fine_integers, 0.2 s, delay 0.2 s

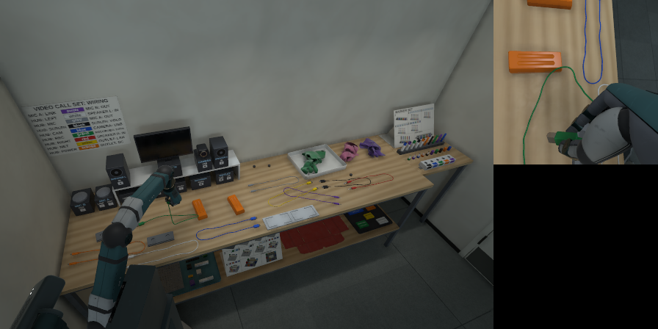R -45 -573 192, 56 -22 -80, -75 29 -60, 1, tips 16 35 124, 17 57 126, 7 45 62. Base. Camera -447 352 1282, 0 -75 -66, -100 -3 3
-4512,-57261,19152,-15174,22088,-7384,105,1629,3504,12431,1693,5729,12613,669,4489,6242,0,0,0

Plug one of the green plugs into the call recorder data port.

-4348,-57301,19144,-15176,22085,-7389,0,1719,5055,11841,1900,4035,11976,666,4490,6231,0,0,1227
